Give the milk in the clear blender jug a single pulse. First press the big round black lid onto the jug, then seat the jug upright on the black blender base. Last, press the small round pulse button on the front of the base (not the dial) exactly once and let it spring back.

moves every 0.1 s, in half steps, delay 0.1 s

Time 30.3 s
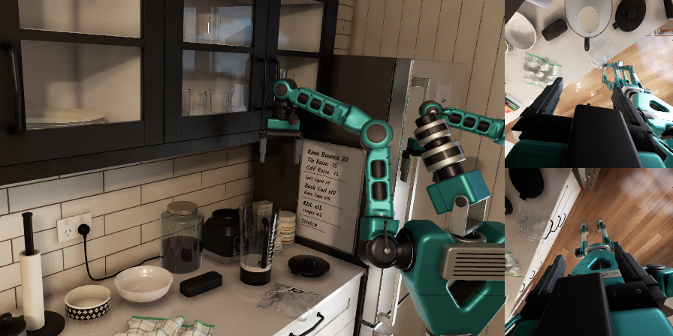C515 R635588586500600500600500508094e704552568 L524578581500600500600500509094e587550553

hold
L497500489496500504500
L491498469490502510500
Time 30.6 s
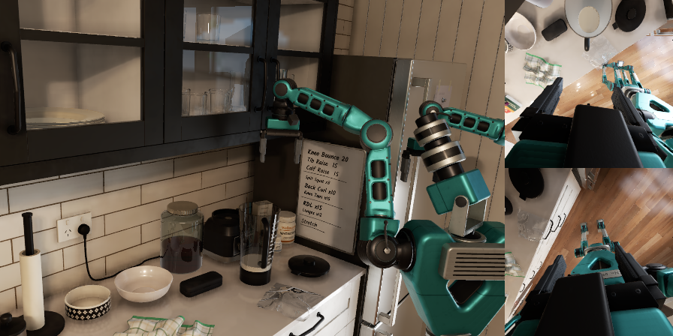C515 R635588586500600500600500508094e704552568 L524578581500600500600500509094e587550553

L482496444483504517500
L470494419474506525500
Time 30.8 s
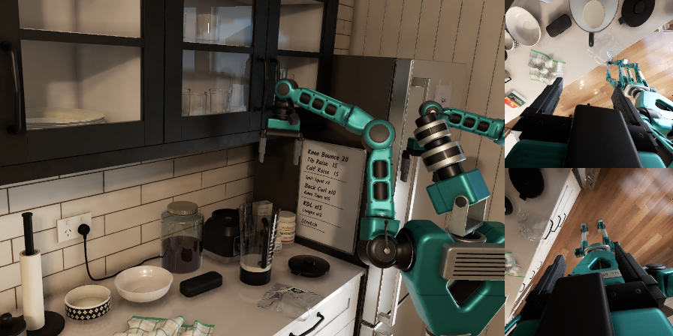C515 R635588586500600500600500508094e704552568 L523578577494600495600506507094e589550552

L460492409467508529500e533508515
L453490413464508529500e529510519
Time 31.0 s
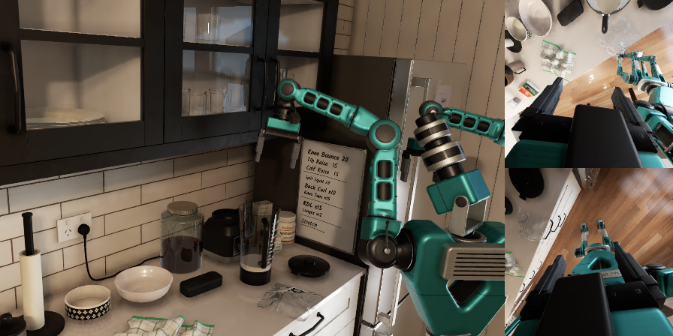C515 R635588586500600500600500508094e704552568 L519577567484597484599517504094e592550552

L450488422461508529500e519508515
L448486427461506529500
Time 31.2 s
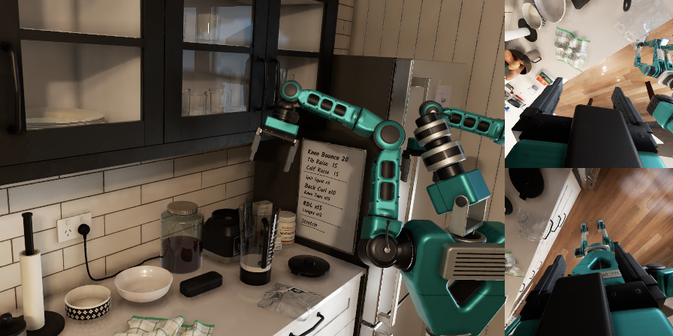C515 R635588586500600500600500509094e704552568 L514576557473592472596528498094e595550554

L445486433460504528500
L445484436458504526500
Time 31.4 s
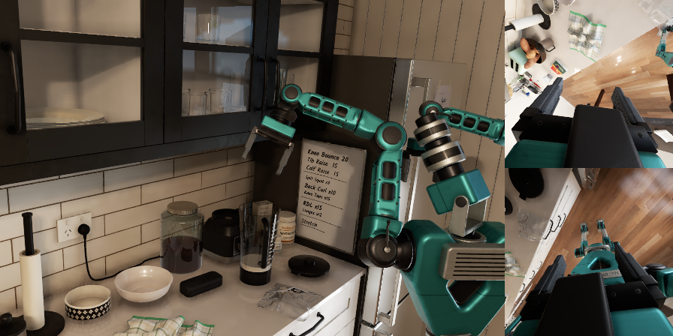C515 R635588586500600500600500508094e704552568 L508574549462583460592537491094e596551556

L446484440458502526500e502514527
L449484443460502528500
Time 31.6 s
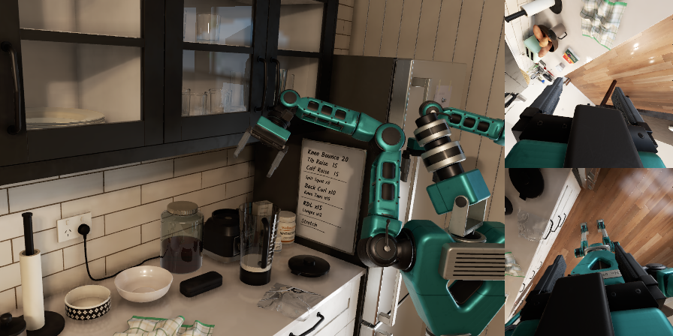C515 R635588586500600500600500508094e704552568 L502573543454572448588544483094e597553559

L454484447459502525500
L459482453459500525500
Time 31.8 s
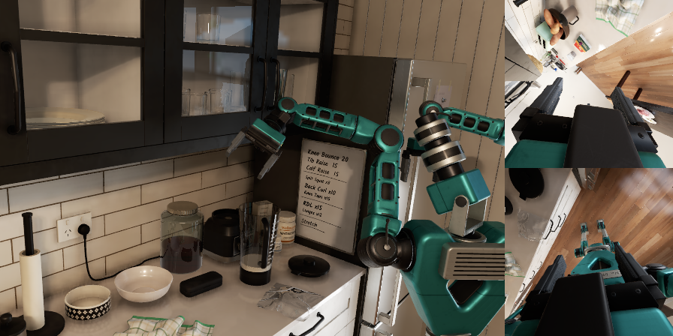C515 R635588585500600500600500509094e704552568 L496571536447558438583549475094e597555562

L465482461457500525500
L470480468457502525500e495538548
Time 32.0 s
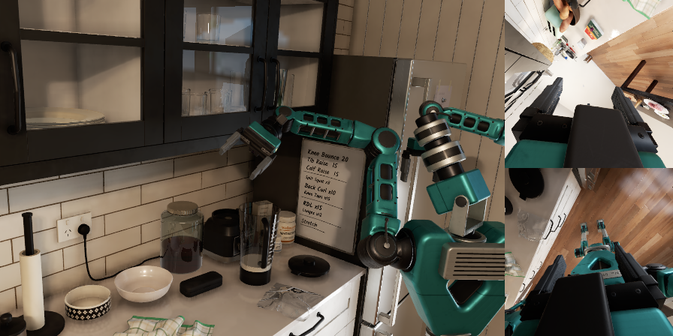C515 R635588586500600500600500508094e704552568 L492569531443543430579553468094e596558567

L478478476458504523500e497544550
L486478486458506521500e497556558
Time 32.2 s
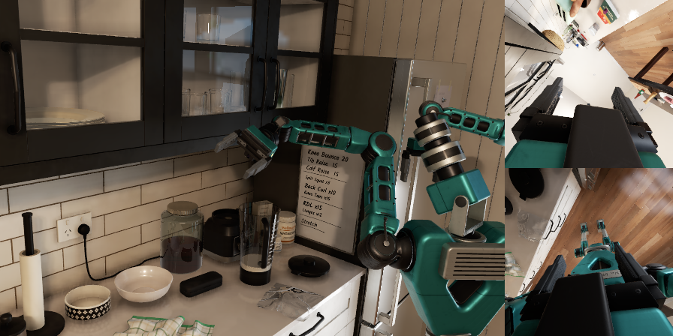C515 R635588586500600500600500508094e704552568 L489567528439526425573553458094e595562572

L494474497457506522500e496568562
L502472507457504522500
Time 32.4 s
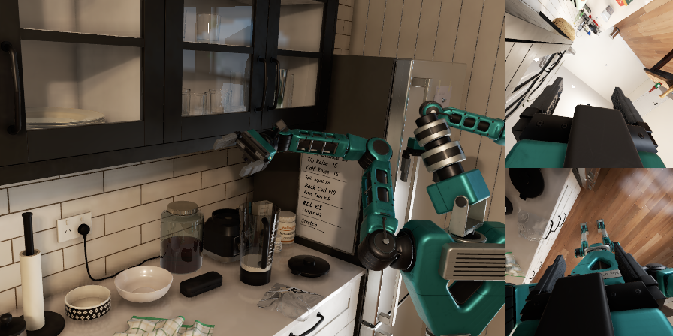C515 R635588586500600500600500508094e704552567 L488564527435508424568551448094e595568578

L510472518458506521500
L516472527457506519500
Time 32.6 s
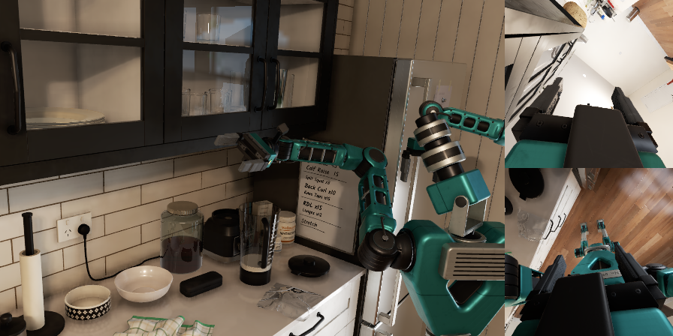C515 R635588586500600500600500508094e704552568 L488561528434490425563547438094e595576585

L522470535457506519500
L525472543458508518500
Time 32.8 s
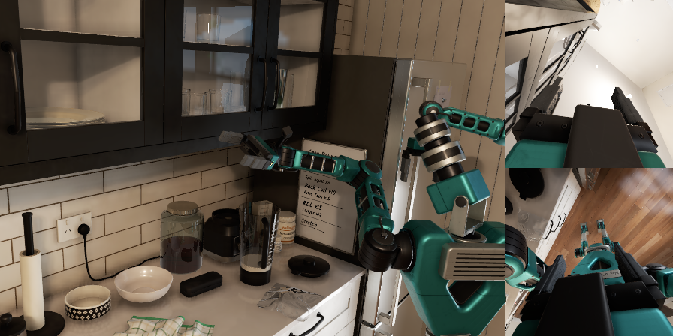C515 R635588586500600500600500508094e704552567 L490558531434473430558541429094e594588592

L531476549458508518500
L536476552458508518500
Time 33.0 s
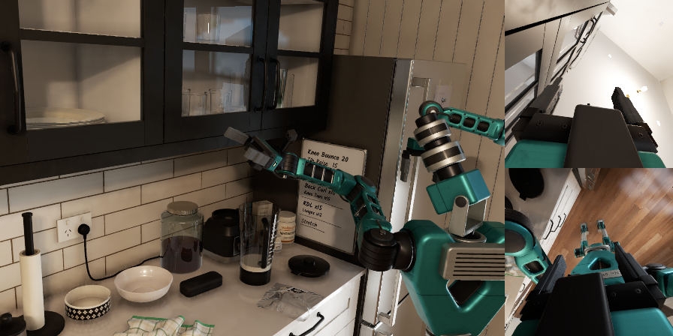C515 R635588586500600500600500508094e704552567 L493555536434458438552532421094e593602597

L539476554458508518500
L541476556457508519500
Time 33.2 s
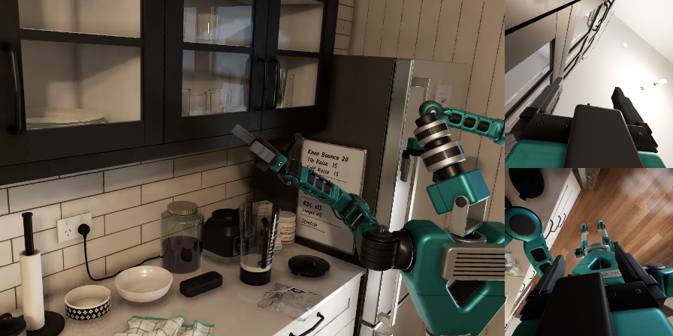C515 R635588586500600500600500509094e704552567 L498552542435444449548523415094e589618599

L542474554457506519500
L545474557457506519500
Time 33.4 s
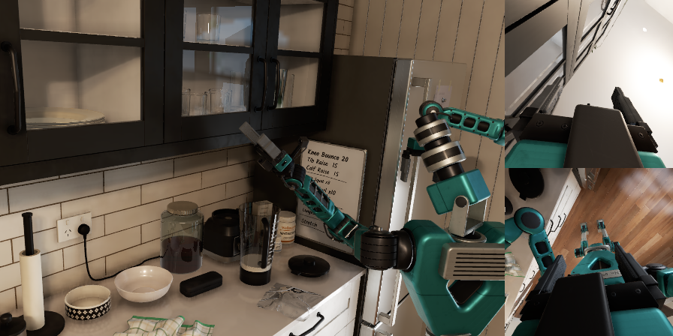C515 R635588586500600500600500508094e704552568 L502549549438432461544511411094e583635597

L548476560457506519500e407610427
L546480561457504519500e402590417
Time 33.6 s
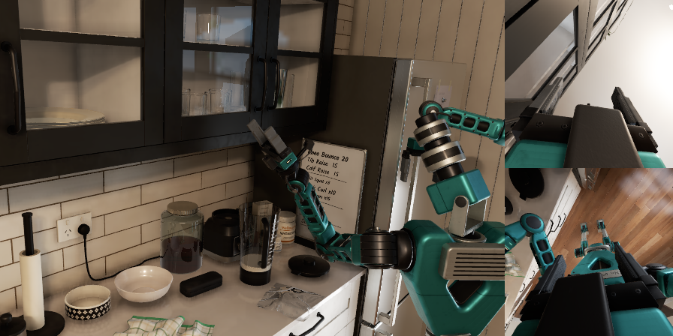C515 R635588586500600500600500509094e704552568 L508546555443422475541499409094e574649592

L545486563457504519500
L544492564457506519500
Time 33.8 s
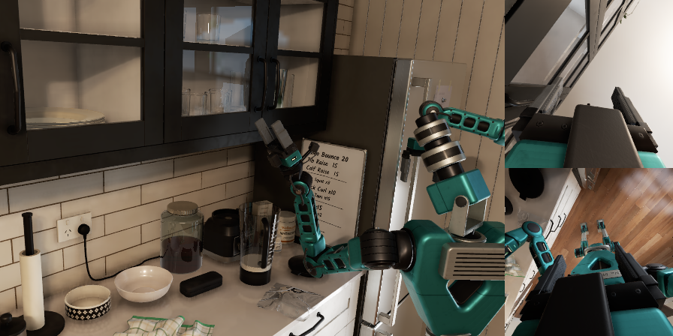C515 R635589586500600500600500508094e704552568 L513544562449415489540487409094e563659583

L544496564458506521500
L544500561458506521500
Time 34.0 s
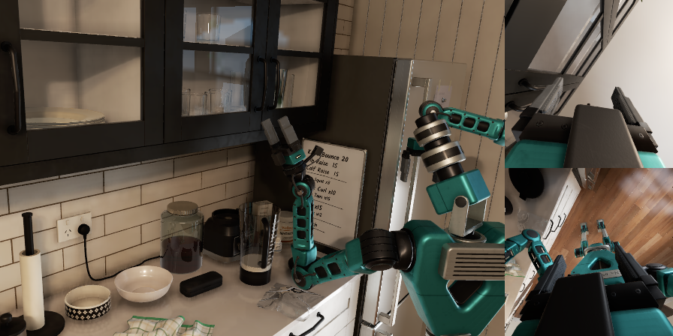C515 R635588586500600500600500508094e704552568 L518544569455411505540475412094e553665573

L545504563458508521500e414500393
L544508561458508521500e419484394
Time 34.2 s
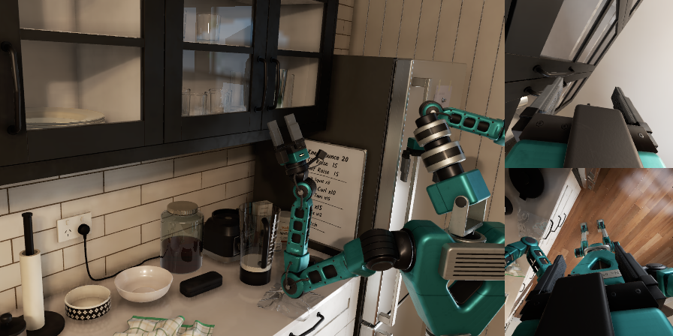C515 R635588586500600500600500509094e704552568 L523544576463409521540464416094e544667562

L544512561457506519500
L544518564457506519500
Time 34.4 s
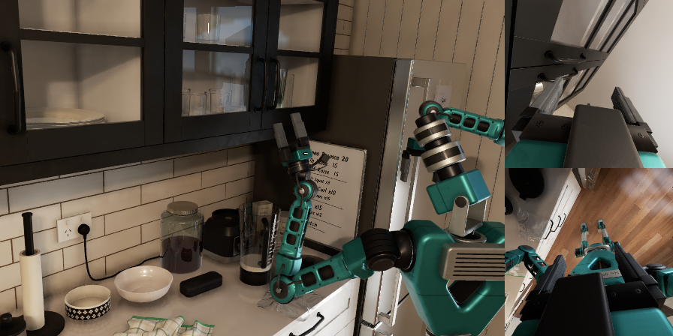C515 R635589586500600500600500508094e704552568 L528545583471412536541454421094e535666551

L542526566457506519500
L541534567456504516500
